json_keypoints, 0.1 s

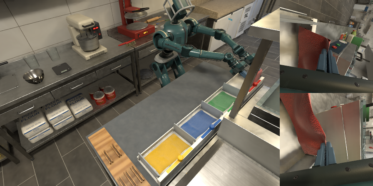R 792 -76 148, 87 2 -50, 50 -1 87, 2. L 794 87 144, 86 -1 -51, 51 0 86, 2. Base. Camera 1045 -1222 876, -62 43 -65, 63 77 -9
{"right": {"points": [688.4, -77.5, 208.1, 786.8, -75.5, 138.6, 798.0, -75.6, 158.0]}, "left": {"points": [690.2, 88.4, 204.7, 799.3, 87.4, 153.6, 787.9, 87.3, 134.2]}, "base": [0.0, 0.0, 0.000]}

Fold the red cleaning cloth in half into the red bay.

{"right": {"points": [689.6, -77.0, 206.0, 787.6, -75.1, 135.5, 799.9, -75.2, 157.1]}, "left": {"points": [691.2, 88.8, 203.4, 801.2, 87.8, 153.8, 788.3, 87.7, 131.8]}, "base": [0.0, -0.2, 0.000]}
